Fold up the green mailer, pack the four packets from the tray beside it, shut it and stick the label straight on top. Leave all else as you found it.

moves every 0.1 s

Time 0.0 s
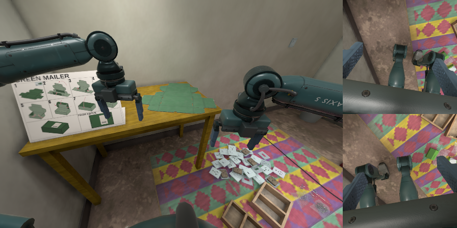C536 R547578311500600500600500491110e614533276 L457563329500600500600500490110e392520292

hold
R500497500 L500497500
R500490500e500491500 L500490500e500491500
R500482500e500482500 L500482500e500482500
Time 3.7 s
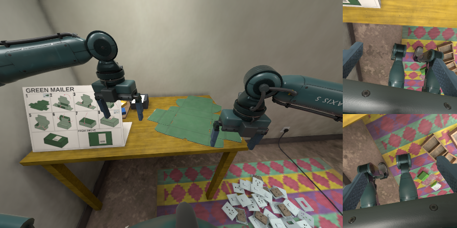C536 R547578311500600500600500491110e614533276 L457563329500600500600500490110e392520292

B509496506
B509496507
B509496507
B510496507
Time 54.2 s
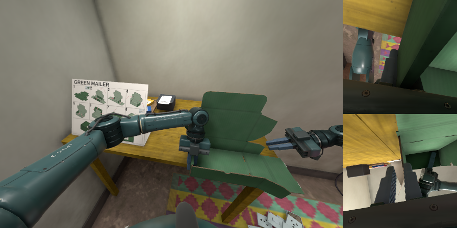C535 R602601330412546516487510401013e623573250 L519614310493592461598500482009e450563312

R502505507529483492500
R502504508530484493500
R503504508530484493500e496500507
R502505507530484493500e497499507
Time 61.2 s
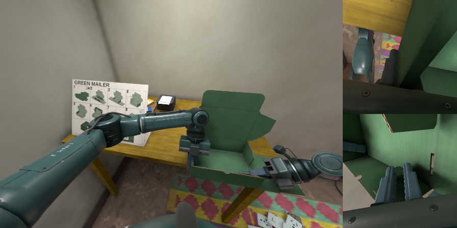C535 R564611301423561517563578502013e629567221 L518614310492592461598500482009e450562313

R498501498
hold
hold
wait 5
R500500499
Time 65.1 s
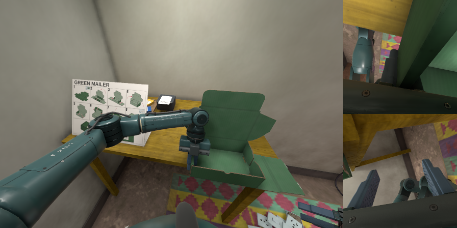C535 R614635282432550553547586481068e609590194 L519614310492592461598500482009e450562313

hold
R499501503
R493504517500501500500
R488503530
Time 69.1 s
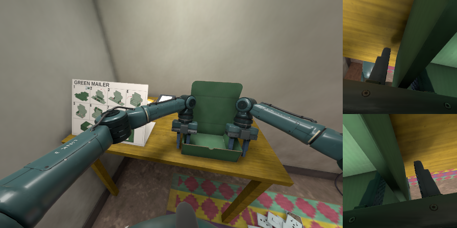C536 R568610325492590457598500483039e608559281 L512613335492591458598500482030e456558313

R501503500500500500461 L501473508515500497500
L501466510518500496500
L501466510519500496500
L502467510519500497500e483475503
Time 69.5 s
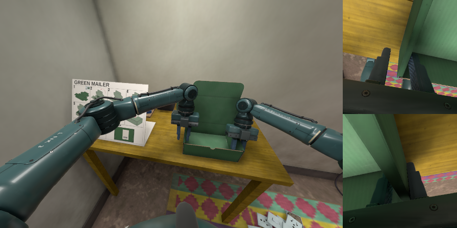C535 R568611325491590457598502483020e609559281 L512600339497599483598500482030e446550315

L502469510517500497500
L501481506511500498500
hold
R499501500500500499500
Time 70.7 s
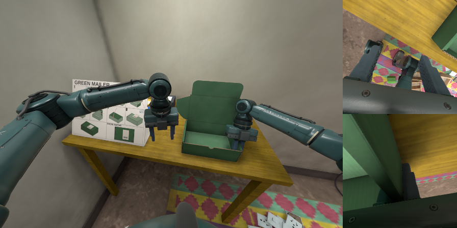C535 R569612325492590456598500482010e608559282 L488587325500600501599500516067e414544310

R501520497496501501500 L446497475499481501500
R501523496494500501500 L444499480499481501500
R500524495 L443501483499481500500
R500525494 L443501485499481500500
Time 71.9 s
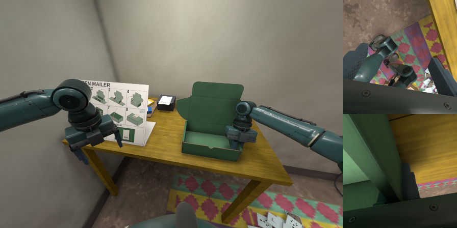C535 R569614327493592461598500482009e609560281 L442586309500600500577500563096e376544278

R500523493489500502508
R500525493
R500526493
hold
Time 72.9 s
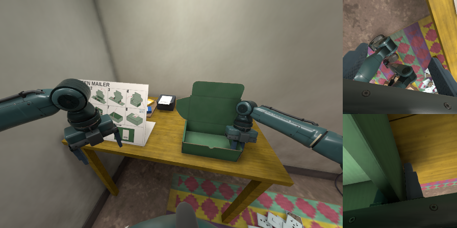C536 R569613326493592462598500482020e610560280 L442586309500600500577500563096e375544277

R500495496495501501500
R501485502504501499500
R501472508513500498500
R501466510517500497500e513479491 L500501500
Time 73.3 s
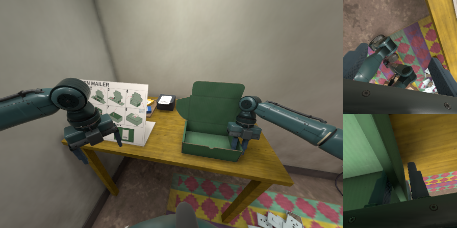C536 R569607327494595469598500482026e612557278 L442585309500600500577500563096e375544277

R502467510518500496500e513481489
R502467510519500496500
R502469510518500497500
R501482506511500498500
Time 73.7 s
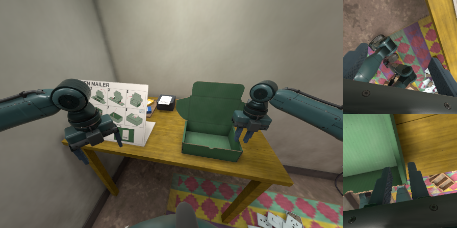C536 R570592331499600497598500482026e617550273 L442586309500600500577500563096e375544277

R500495502
hold
hold
hold
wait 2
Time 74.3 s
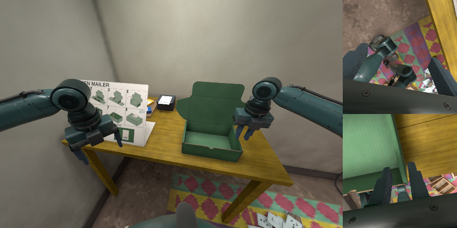C536 R570591332500600500598500482026e617549273 L442586309500600500577500563096e375544277

R500502500
hold
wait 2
R500499500 L500499500
R500495500e501494499 L500495500e500492500
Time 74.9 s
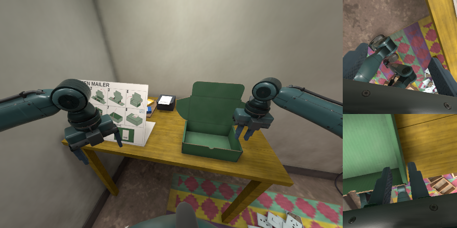C536 R570591332500600500598500482026e617550273 L442586309500600500577500563096e375544277

R500489500e501487499 L500489500e500486500
R500483499e501482499 L500483500e500482500
R500479500e500481500 L500479500e500481500
R500476500e500480500 L500476500e500480501
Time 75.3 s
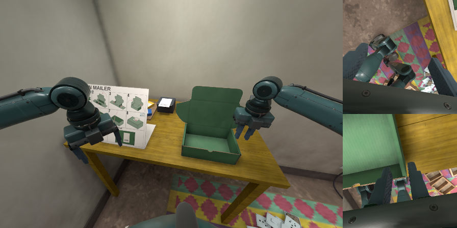C536 R570590332500600500598500482026e617549273 L442585309500600500577500563096e375543277

R500477500e500479500 L500477499e500479501
R500478500e500478500 L500478500e500478500
R500479500e500479500 L500479500e500478500
R500480500e500479500 L500480500e500479500
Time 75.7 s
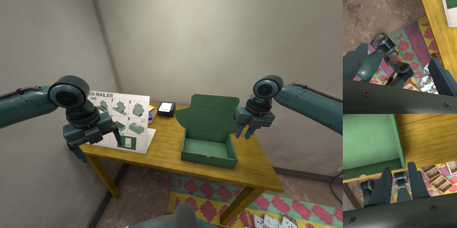C536 R570589332500600500598500482026e617549273 L442584309500600500577500563096e375543277

R500480500e500479500 L500480500e500479500
R500479500e500479500 L500480500e500479500
R500479500e500479500 L500479500e500479500
R500480500e500479500 L500480500e500479500
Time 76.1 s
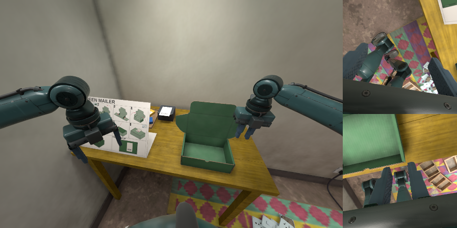C536 R570589332500600500598500482026e617549273 L442584309500600500577500563096e375543277

R500479500e500479500 L500479500e500479500
R500480500e500480499 L500480500e500479500
R500480500e500479499 L500479500e500479500
R500479500e500478500 L500478500e500478500
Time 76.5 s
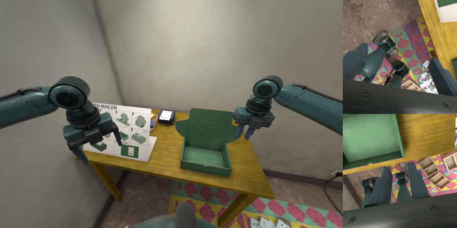C536 R570590332500600500598500482026e617549273 L442584309500600500577500563096e375543277

R500478500e500478500 L500478500e500478500
R500481500e500479499 L500482500e500479500
R500487500e501482499 L500487500e499482500
R500493500e501490499 L500493500e500490500
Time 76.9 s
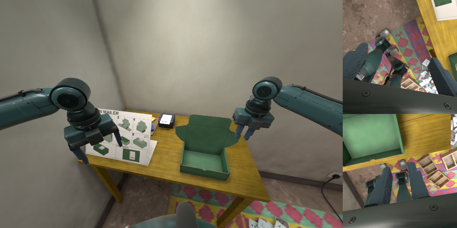C536 R570591332500600500598500482026e617549273 L442585309500600500577500563096e375543277

hold
hold
hold
hold
B500501499
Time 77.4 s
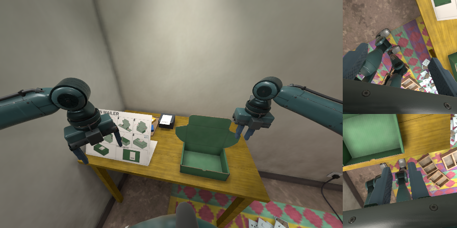C536 R570591332500600500598500482026e617548273 L442585309500600500577500563096e375543277

B500504492
B501509483
B502515473
B503519464
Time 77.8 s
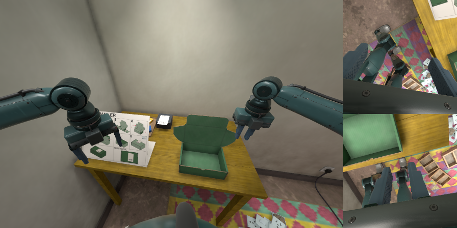C535 R570590332500600500598500482026e617548272 L442585309500600500577500563096e374543279

B503523456
B504527449
B505530442
B505533438
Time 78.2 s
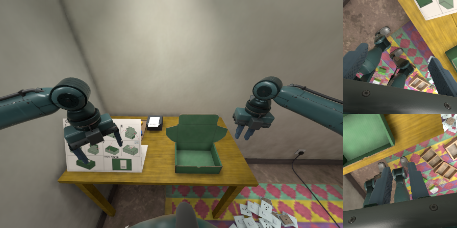C535 R570590332500600500598500482026e617548273 L442585309500600500577500563096e375543277

B505535435
B506536432
B506535431
B506535432
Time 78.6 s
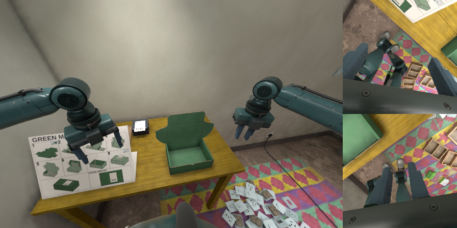C535 R570590332500600500598500482026e617548270 L442585309500600500577500563096e375543281

B506534435
B505533438
B505530443
B504527449
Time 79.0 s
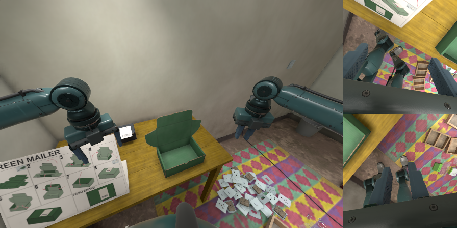C536 R570590332500600500598500482026e618548273 L442585309500600500577500563096e375543277

B503523455
B503519463
B502514473
B501509482
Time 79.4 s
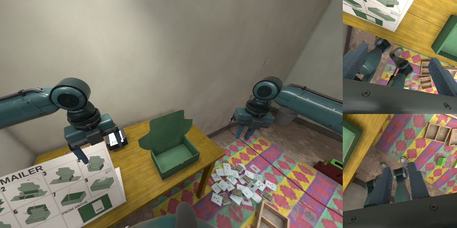C536 R570590331500600500598500482026e618548273 L442585309500600500577500563096e375543277

B500505491
hold
hold
hold
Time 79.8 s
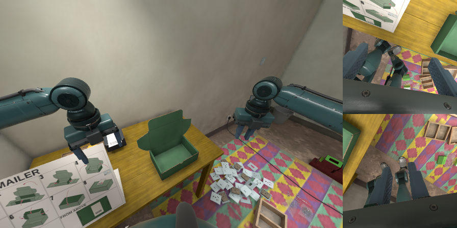C536 R570590332500600500598500482026e618548273 L442585309500600500577500563096e375543277

hold
hold
L479500516500510499474
L458500532500520499500
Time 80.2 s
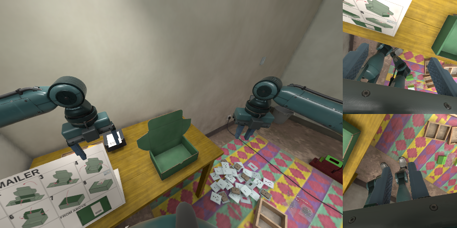C536 R570591332500600500598500482026e617548273 L435585314501600500583499555089e373543275

L450500538500523499500
L450500538501523499500
L451502538501523499500
L451507536501524499500
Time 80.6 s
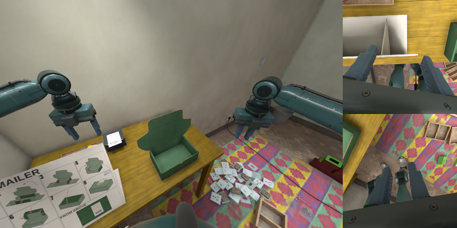C536 R570590332500600500598500482026e617548273 L414586330503600500597497523070e371544269

L455522529501524499500
L459537520501524499500
L465548513501523499500
L469553508501523500500
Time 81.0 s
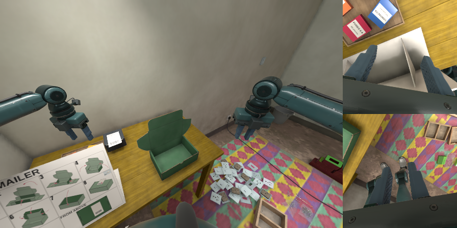C536 R570590332500600500598500482026e617548273 L397603338505600500599495488070e370547267

L471555506501524500500e500507499
L472556506501524499500e502508503
L476557505501523499500e504511507
L482559504501522499500
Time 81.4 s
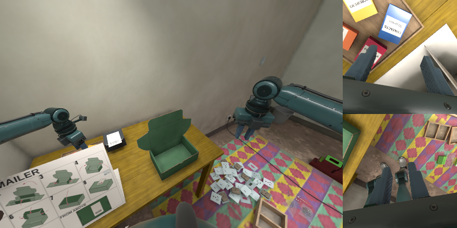C536 R570590332500600500598500482026e617548273 L386627340506600498589494454070e371551269

L489560503501517499500
L496557501501511500500
L499535500
L500511500
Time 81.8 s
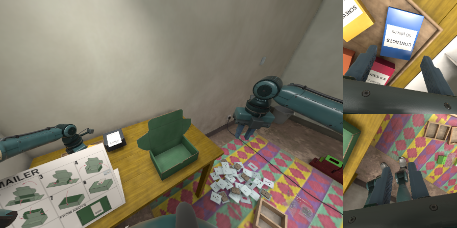C536 R570590331500600500598500482026e617548273 L384646341506600498581494442070e375558274

L501500500500500500500
L501500500
hold
L500501500
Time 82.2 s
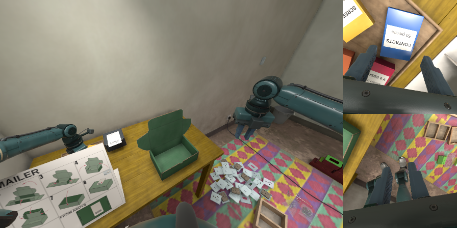C536 R570590332500600500598500482026e617548273 L384646341507600498581494442070e375558274

L500508502500501500500
L500517505
L501521504
L501520501
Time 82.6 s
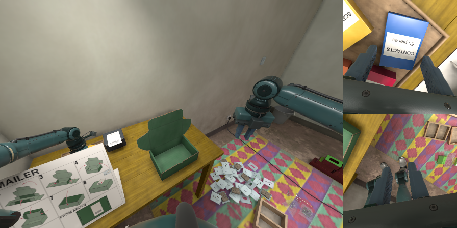C536 R570590331500600500598500482026e617548273 L384653342507600498581493441070e377562277

L501514500
L500508499
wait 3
L500500500500500500497
hold
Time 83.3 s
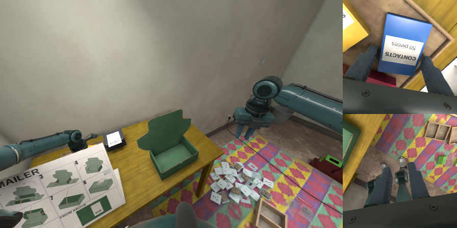C536 R570590332500600500598500482026e617548273 L384657342507600498581494441070e379564278

hold
hold
hold
hold
L500500500500500500497
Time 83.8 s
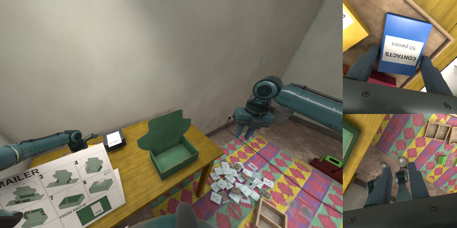C536 R570590332500600500598500482026e617548273 L384657342507600498581494441067e379564278

hold
L500500500500500500497
hold
L500500500500500500497
hold
L500500500500500500497
hold
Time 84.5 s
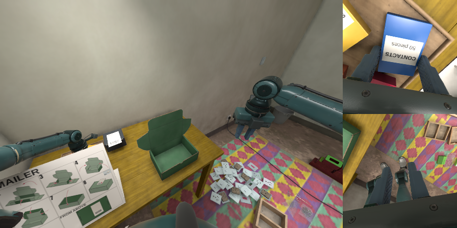C536 R570590332500600500598500482026e617548273 L384657342507600498581494441059e379564278

L500496501
L500490500
L500473501
L500450500
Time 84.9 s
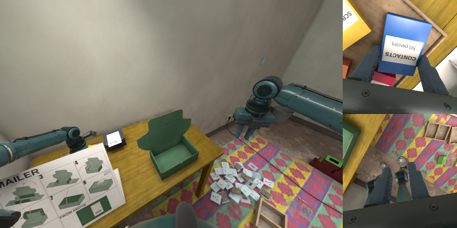C536 R570590331500600500598500482026e617548273 L384649342506600498581494441059e377561276

L505436502501502500500e487474488
L514435506501506500500e492476493
L527444512501508500500
L542457519502509500500
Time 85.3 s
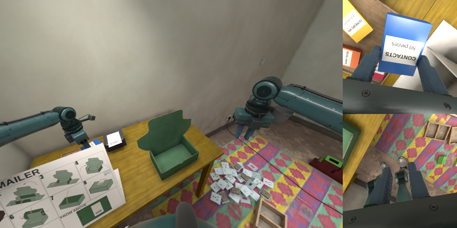C536 R570590332500600500598500482026e617548273 L393623346506600499575495434059e374552274

L552465522502510500500
L555469522501509501500
L557470515502509501500
L558472503502509500500e514491520
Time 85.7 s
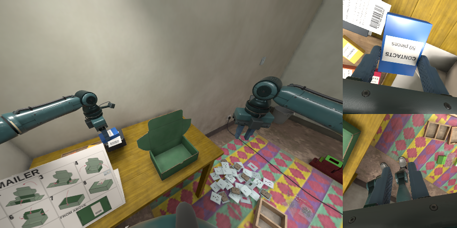C536 R570591331500600500598500482026e617548273 L417610353504600501565498424059e380551284

L558473490502509500500
L558475481502509500500
L557481474501508500500
L556487469501507500500
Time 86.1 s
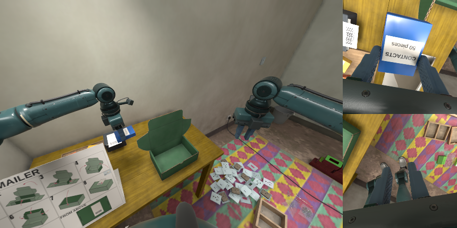C536 R570590332500600500598500482026e617548273 L443601344504600503555500416059e385548290

L554496465
L552505461e515502514
L552515469e522505519
L554522486
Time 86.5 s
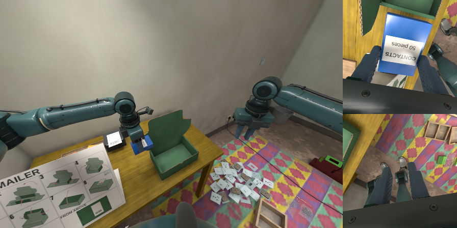C535 R570590332500600500598500482026e617548273 L466604330504600503553501415059e393550297

L555528504
L553530519
L551531527500501500500
L550531529
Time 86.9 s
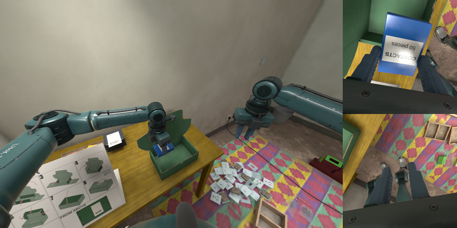C536 R570590332500600500598500482026e617548273 L490618338504600502552500415059e414557309

L550532529
L549533529
L543535526e556514502
L532537520e546514497
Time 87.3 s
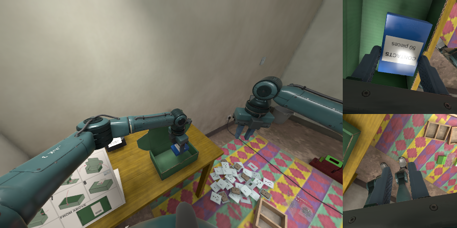C536 R570590331500600500598500482026e617548273 L510633349504600502552500415059e440565312

L518529512e530511496
L506513506
L500502503
L499499501
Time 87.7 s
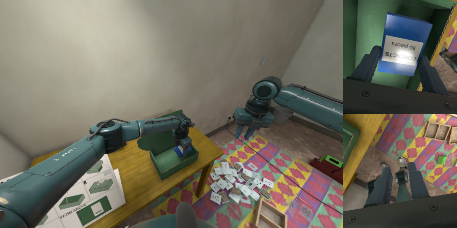C536 R570590332500600500598500482026e617548273 L513639351504600503552500415059e448568311

hold
L500503500
L501511500
L502520499
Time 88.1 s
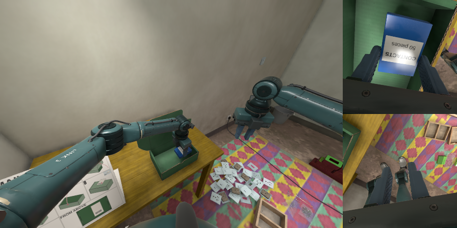C536 R570590332500600500598500482026e617548273 L513643351504600503552500415059e449569310

L501526500
L501528500
L500525500
L500519500
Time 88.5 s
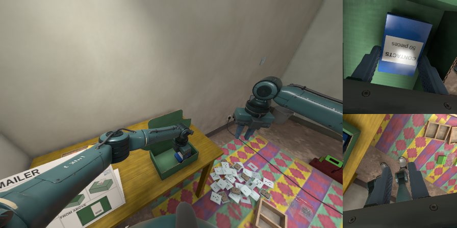C536 R570590332500600500598500482026e617548273 L513654351504600503552500415059e453575307

L500512500
L500506500
hold
hold
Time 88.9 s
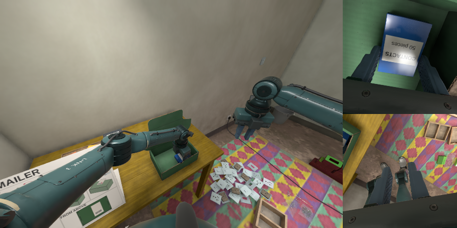C536 R570590332500600500598500482026e617548273 L514657351504600503552500415059e455576307

L500502500500500500507
hold
hold
hold
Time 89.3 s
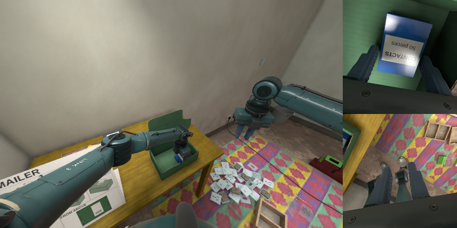C536 R570590332500600500598500482026e617548273 L513657351504600503552500415066e455577306

L500498500
L500489500
L499477500
L497459499e480479511
